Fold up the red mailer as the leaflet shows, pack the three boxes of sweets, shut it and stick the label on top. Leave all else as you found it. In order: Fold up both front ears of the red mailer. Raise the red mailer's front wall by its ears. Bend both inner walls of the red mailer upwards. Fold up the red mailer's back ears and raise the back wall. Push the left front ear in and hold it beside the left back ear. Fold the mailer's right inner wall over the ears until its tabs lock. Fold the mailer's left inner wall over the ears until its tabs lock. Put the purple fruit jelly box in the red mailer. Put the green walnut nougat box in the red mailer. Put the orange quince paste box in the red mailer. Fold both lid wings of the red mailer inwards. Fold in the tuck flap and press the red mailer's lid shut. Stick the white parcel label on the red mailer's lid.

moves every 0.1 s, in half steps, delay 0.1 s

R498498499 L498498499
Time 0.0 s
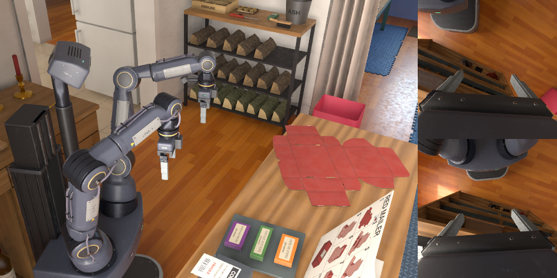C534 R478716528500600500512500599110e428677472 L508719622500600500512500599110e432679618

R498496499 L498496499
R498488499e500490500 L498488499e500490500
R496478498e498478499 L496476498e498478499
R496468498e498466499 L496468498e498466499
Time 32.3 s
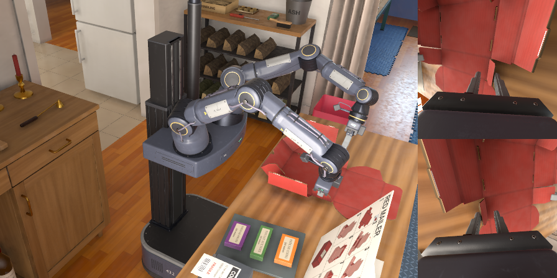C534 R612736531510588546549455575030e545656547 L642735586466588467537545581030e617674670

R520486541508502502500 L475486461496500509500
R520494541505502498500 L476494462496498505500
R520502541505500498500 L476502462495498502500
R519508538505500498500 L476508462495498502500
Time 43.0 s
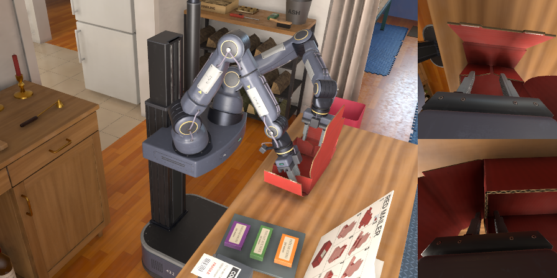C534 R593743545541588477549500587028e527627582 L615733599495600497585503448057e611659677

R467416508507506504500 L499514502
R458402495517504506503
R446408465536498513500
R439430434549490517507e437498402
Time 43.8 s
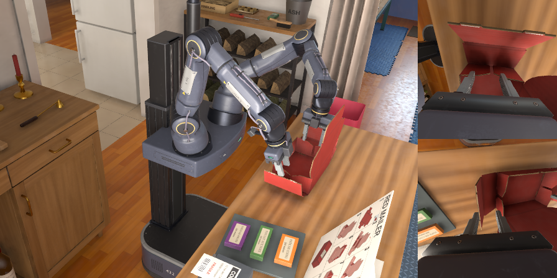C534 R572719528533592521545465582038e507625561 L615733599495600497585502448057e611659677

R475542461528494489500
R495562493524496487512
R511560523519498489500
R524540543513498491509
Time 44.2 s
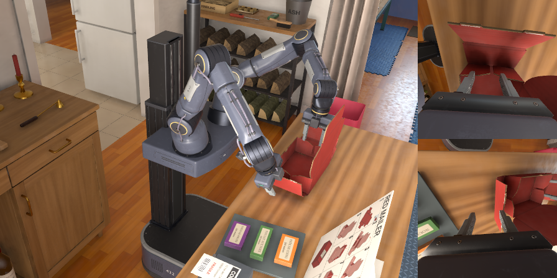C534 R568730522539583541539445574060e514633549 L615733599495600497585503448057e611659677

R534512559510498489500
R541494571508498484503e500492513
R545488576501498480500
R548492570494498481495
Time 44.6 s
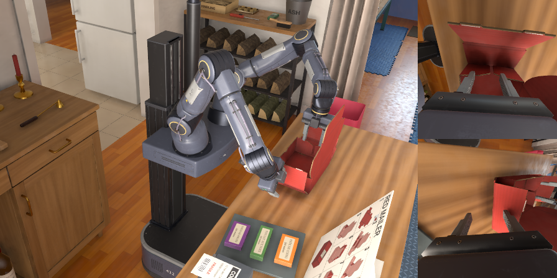C534 R576732534546575547531437571072e514632551 L615733599495600497585502448056e611659677

R552496566485500481500
R554502558477504484484
R551508550469508487500
R546512534462512490480
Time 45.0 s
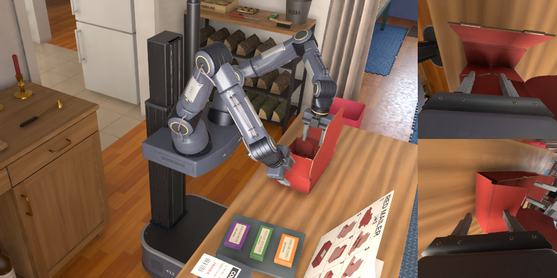C534 R587732548556574536525443578060e512628556 L615733599495600497585502448056e611659677

R533518514460516496500
R521522497458518499492
R515524492460520505500
R512524495463522511490
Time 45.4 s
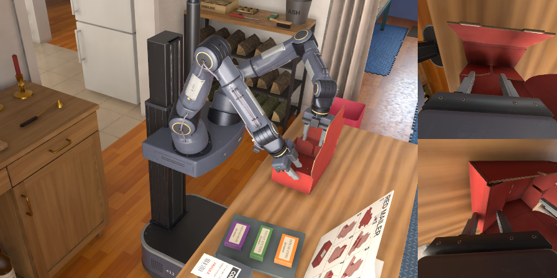C534 R593735550561579506533468589040e513627561 L615733599496600497585502448056e611659677

R510524494464524514489
R511522496467524513490
R508518493478518509490
R502514492491508505490
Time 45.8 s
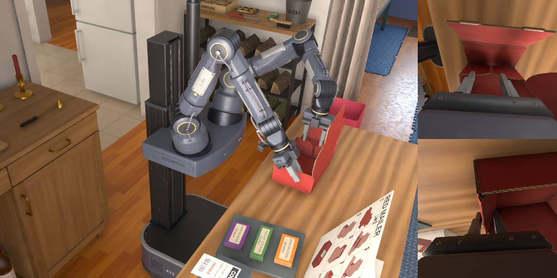C534 R594739547551582474551495586023e525626581 L615733598496600497585502448056e611659676

R499518488496504505500
R498518486496504503490
R499514488
R500510491502502501495
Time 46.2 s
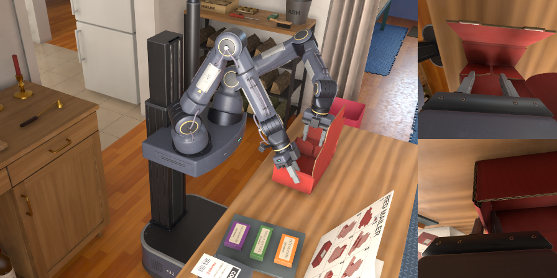C534 R594741546549582469553500585013e527627580 L615733599495600497586502448056e611659677

hold
R501508494
R501518494
R498530495
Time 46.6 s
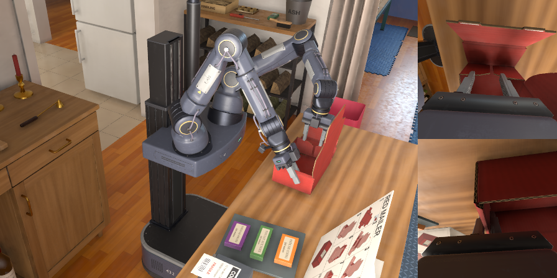C534 R594742546549582470553499585011e527628579 L615733599495600497586502448056e611659677

R498536495499500502500
R498536495
R498532495
R500536496500502500503 L498512504502500501503
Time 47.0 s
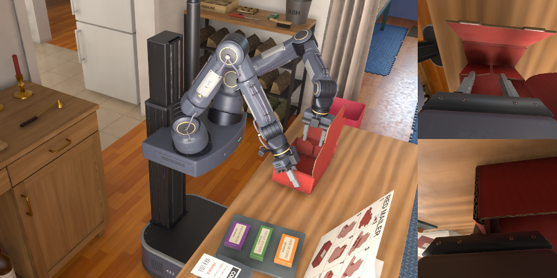C534 R594746546548582470553500585010e529630573 L615733599495600497586502448056e611659677

R500532496 L492490507e498498508
R500532496 L487466514502498501500e489486517
R501500498500500500500 L505504494500500500500e500500496
L511522487498502499497
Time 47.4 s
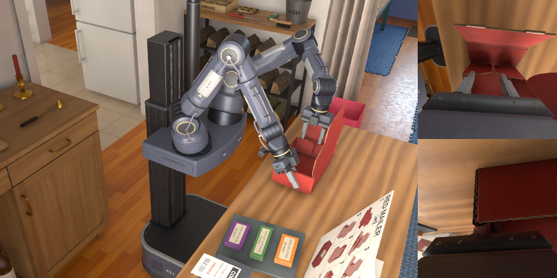C534 R594747546547583472554498584013e529630577 L614730600495600497586503449059e610659677

R504500497495500497497
R499500497
hold
R501502498499500497497
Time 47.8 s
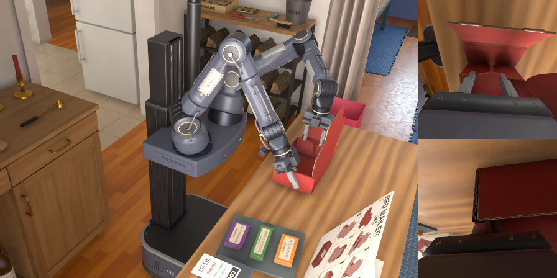C534 R594746546547584471553500585011e530630577 L616733599495600497585503448055e611659677

R499504497497502496500 L495494502500500500505
R500510496496502494503 L489472508
R501512494495500493500 L488454514499492502500
R501512494495500493500 L498454517496472507500
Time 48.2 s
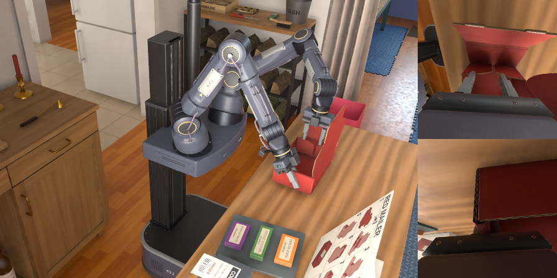C534 R594746545548583470554499584010e529630572 L614729600495600496586503449055e609656679

L510466516495454515492
L521472517493444519500e493496537
R500514496 L524474519491442518484e494496539
L524474519491442518500e490492539
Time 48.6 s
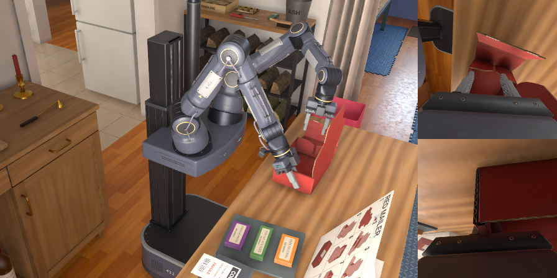C534 R594746545548582470553499584013e528630571 L617722604486598489597511480052e607654687

L525474521493440519495e485490539
L528482525493440519500
L530490530491442518500
L533500543490440520500
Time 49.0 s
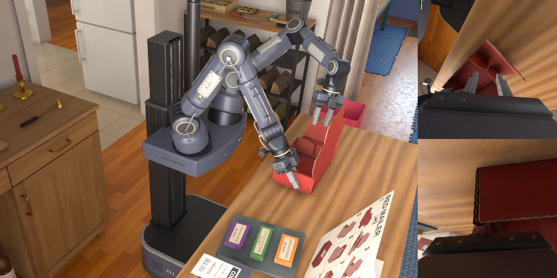C534 R594746545548582470553499584013e528630572 L623718609481595475594525523040e603651696

L533510552491442518500
L536516558493440519500
L532516553493444519500
L530514548492448516500e478500545
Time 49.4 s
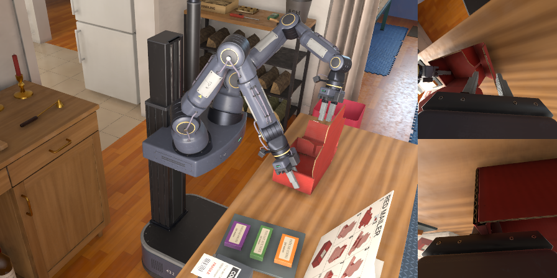C534 R594746545548582470553499584013e528630571 L631720620482590461571539559040e597649707

L523510536495462511500
L511506519497480505500
L502502505
hold
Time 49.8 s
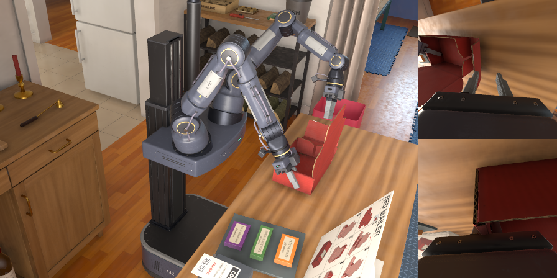C534 R594746545548582470553499584013e528630571 L635722627486588454552546572040e595650711

hold
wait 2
L497498496
hold
hold
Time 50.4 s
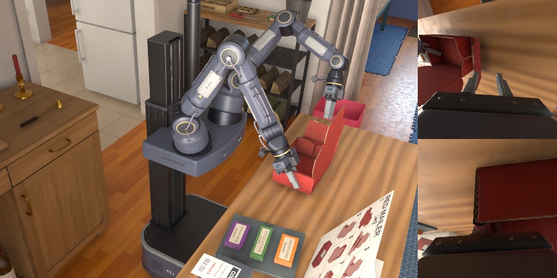C534 R594746545548582470554499584013e528630571 L635722627486588454553546571040e595649711

L498532495490502506508
L496562489482502514520
L488560474482502514500
L473534456485502508529
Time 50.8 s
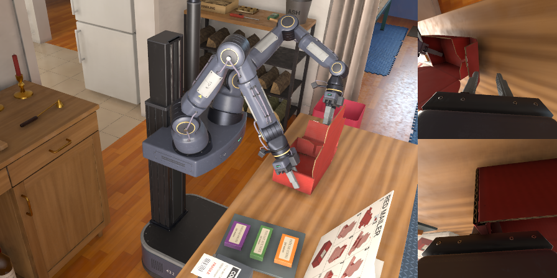C534 R594746545548582470554499584013e528630571 L634732624479581446550557566044e601658713

L460508440486502502500
L453492432483502498514
L452488425481502493500e509508491
L458492426485500486495e510502485
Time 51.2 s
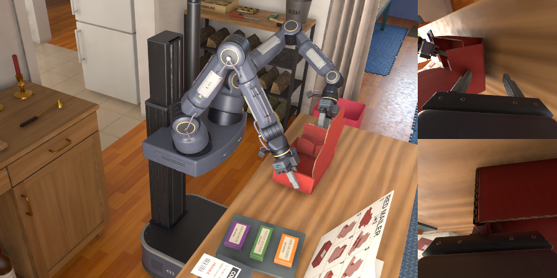C534 R594746545548582470554499584013e528630571 L626732610479574437551564558072e603661712

L465498425491498478500
L469502422497496470484
L478510431504492464500
L489514446510488462491
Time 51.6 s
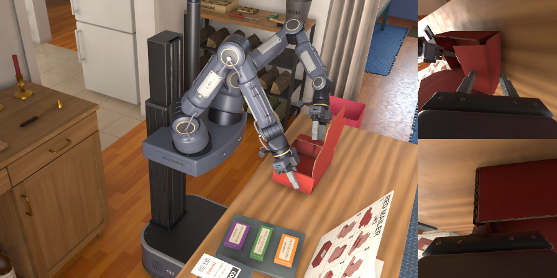C534 R594746545548582470554499584013e528630571 L619733595496575434562554558056e603652700

L501514465512486466500e457424406
L509514482512486470500e452436412
L509516491512488475490
L508516493514488480500
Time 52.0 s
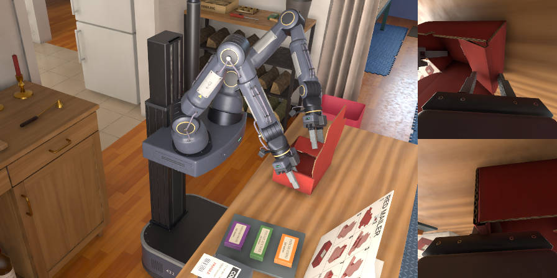C534 R594746545548582470554499584013e528630572 L621735591519579442565533568040e592637681

L504514491515486483500
L506516492517486484490
L505518494517484484500e424478392
L504518491520482483496e419490387
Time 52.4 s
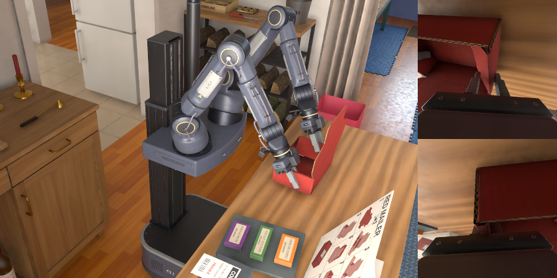C534 R594746545548582470554499584013e529630572 L623738590536582455561516578031e576629659

L506518492520484483490e419502392
L506518496512488488490
L505518503507494495500
R502514496 L508524506505496498493
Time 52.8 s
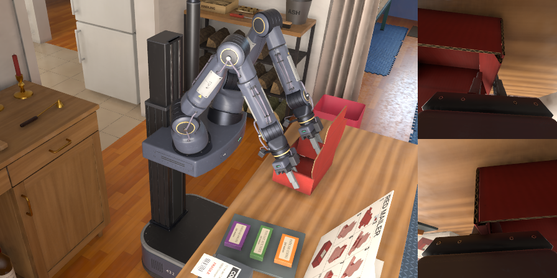C534 R594746545548582470554499584013e529630572 L624739591548581467554502584022e563629643

L509524509504496500490
L507520508504498500491
hold
L505514503502498501496
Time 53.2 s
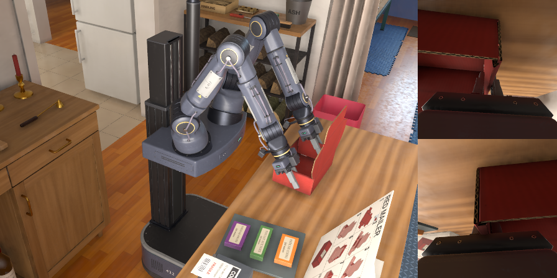C534 R594746545548582470554499584013e528630572 L625741591549582469554500584012e561630640

hold
L504512502502498501497
L504514502
L504526502
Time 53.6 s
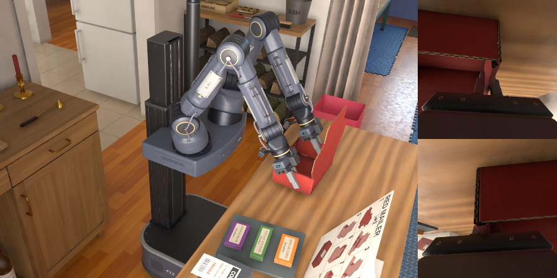C534 R594746545548582470554499584013e528630572 L625741592549582468553501585011e561630640

L504538502
L501542503
L501540503
L501536503
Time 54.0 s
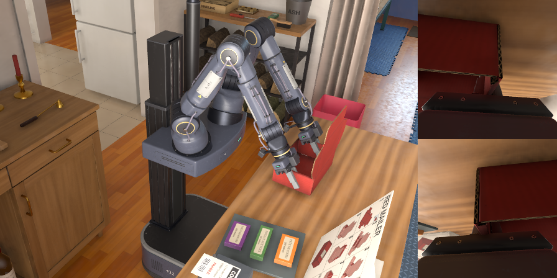C534 R594746545548582470554499584013e529630572 L625745592549581469553500585011e556634631

L501538503
L502536501502500501503
L502534501
L502536501
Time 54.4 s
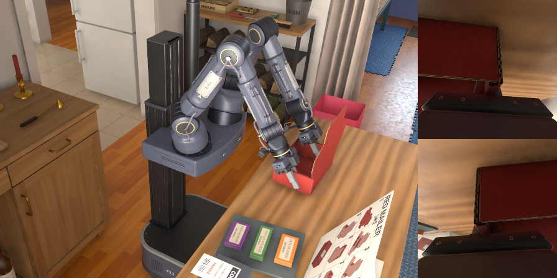C534 R594746545548582470554499584013e529630571 L625746592547583470553500585013e561633634

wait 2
L503536499
hold
L501534498
L503522499
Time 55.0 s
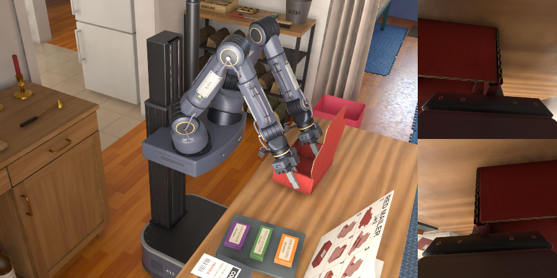C534 R594746545548582470554499584013e529630572 L625746592548583470553500585013e561633634

L501514498
L503512499
L503512499
hold
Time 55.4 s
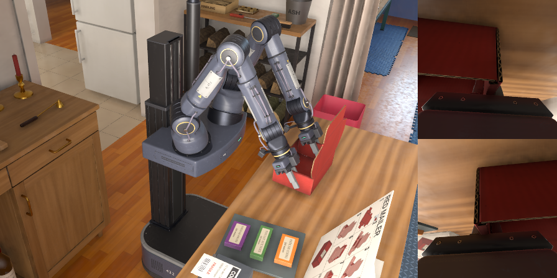C534 R594746545548582470554499584013e528630572 L625746592547583470553501585013e562633635

hold
L503506499
L503502499500498496496
L503502499
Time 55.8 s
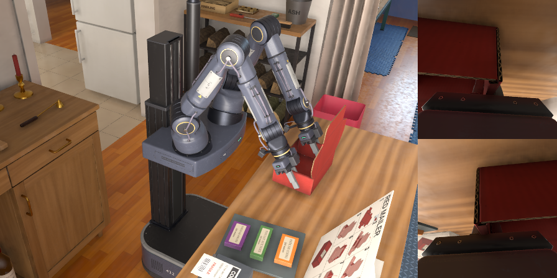C534 R594746545548582470554499584013e528630572 L625746592547583470553500585013e561633635

L501502498499500497500
hold
L502504501501500498497
hold
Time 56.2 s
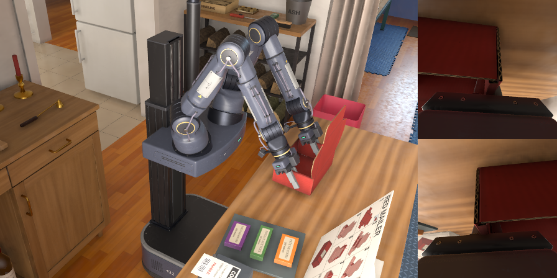C534 R594746545548582470554499584013e528630572 L625746592548582469553500585009e560633634

hold
L502514501
L502522501
L502528501e460536436
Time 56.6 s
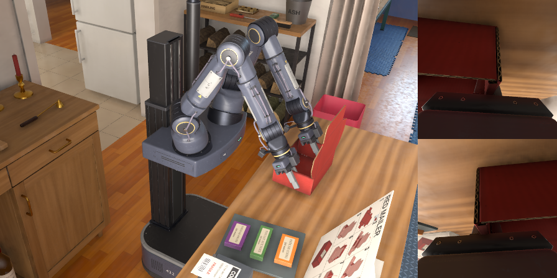C534 R594746545548582470554499584013e529630571 L625746592548582469554500584009e559633633

L502534501500498500503e456542430
L502536501e461542434
L502536501e463542435
L502538501e458544431
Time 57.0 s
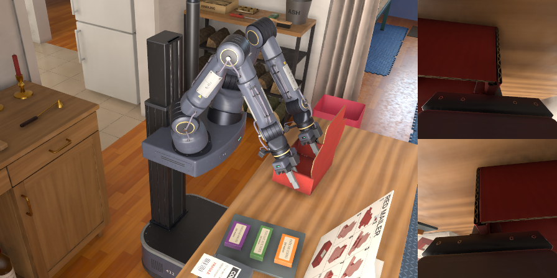C534 R594746545548582470554499584013e529630571 L625746592548582469554500584012e558634632

L502538501e452546425
L502538501e447550421
L502540501e446552416
Le444552415
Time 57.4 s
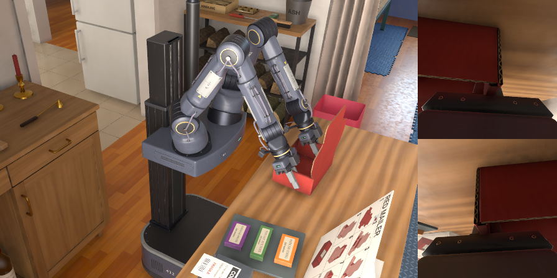C534 R594746545548582470554499584013e529630572 L625746592547582469552502585012e559634632

L500538500
L500526500
L500514500
L503512499
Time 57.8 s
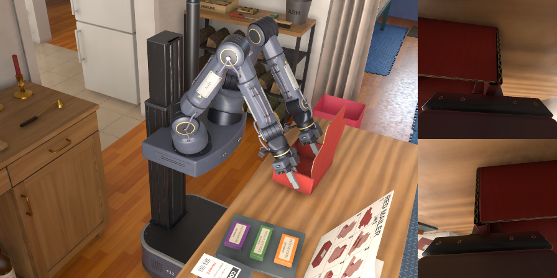C534 R594746545548582470554499584013e528630572 L625746592547583469554501584012e561633634

hold
L503512499
hold
R503512495495500496513 L503510499499498497513
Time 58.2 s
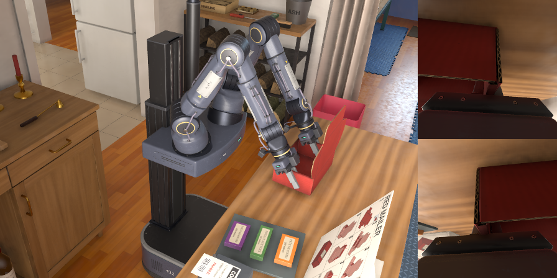C534 R594746545548582470554499584013e528630572 L625746592547583470553501585012e561633634

R508506493 L503504499
R515494492497498496515 L501494498501498498516
R515474492 L501474498
R505458498 L503454499499500497500
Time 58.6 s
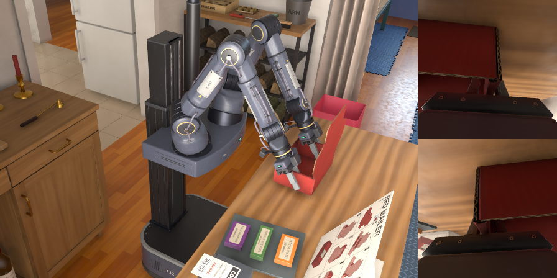C534 R596745544549582470553500585028e528629575 L625744592547583471553500585028e565631641

R492462507500500500500 L498450504500500500500
R491464509501500503500 L489462508503500504500
R494468508503500504500 L488474510505500504500
R494468508503500504500 L487478509504500506500
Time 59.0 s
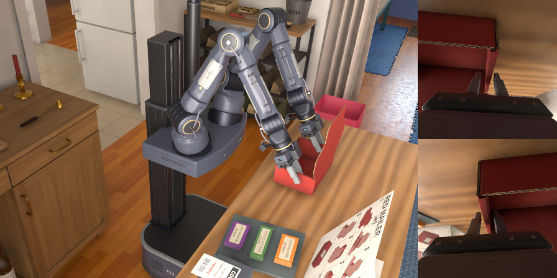C534 R594737546547583471553500585028e530629599 L623736593546584472553500585028e570628654

R486476506504500506503 L488478507504500506503
R475466506505496512500e497512561 L484466519508504511500
R459446502510492520509e490510557 L481444535514512516506
R450444493510478529500e489498519 L484442541519530516500
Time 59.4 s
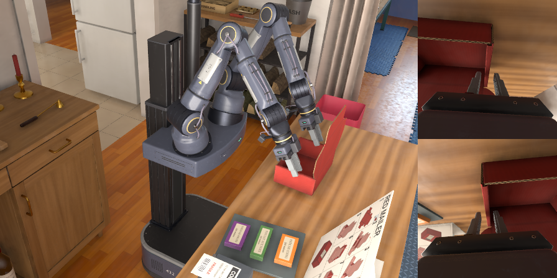C534 R589729546540588477550500587033e528631612 L620728597538589476556499583028e573626667

R455466483506458534509e498490472 L492462534519550511509
R462484468506446534500e508490444 L504478529521562508500
R464488460506444534505 L512482530521566503503
R459488456504442533500 L515482534521568503500
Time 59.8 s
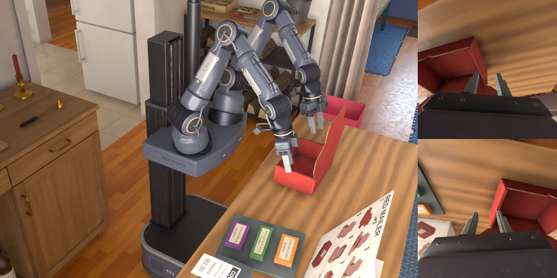C534 R580723540522597492516505599047e528629603 L621721604522595477585493552040e577627679

R459492456505444531505 L514482536521566503503
R453496446504442529500e517504437 L516482537520568505500
R445498431501442521500e507502435 L517484537520568505503
R433504418499442511500e491496427 L518484540521566503500
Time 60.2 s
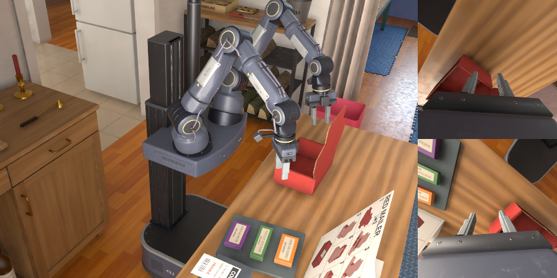C534 R571722528503600499472502596052e531629589 L624717612508598484600492504046e581630683

R424512409498444504506e477494420 L518482540521566503503
R421516406497444501500e472498417 L517482537521566503500
R421516401497442501500e471502414 L518484540521566503500
R420516401498440499500e471508414 L514488531516550503500
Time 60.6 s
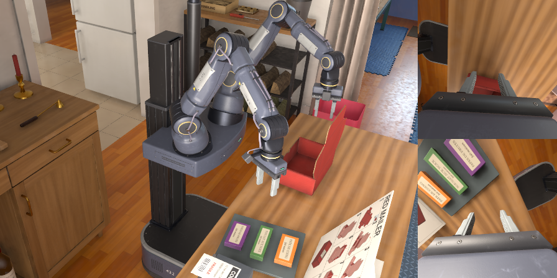C534 R555725508502600499435501576058e525628571 L629714621501600497590498456049e585632684

R419518402498440499505e473514418
R426520410497444501500
R434522421497446501500 L499498502
R454528444498462499500 L499498502500500500500
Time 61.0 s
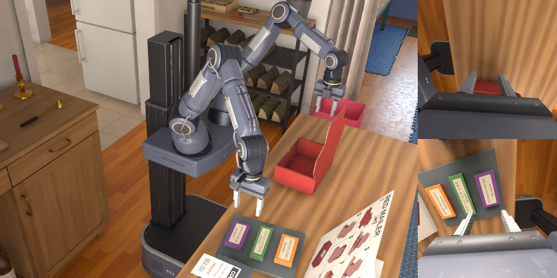C534 R539729489502600500410502543063e519632555 L629713622500600500585501447049e586633684

R473538469 L499500502
R489532490
R496516498
hold
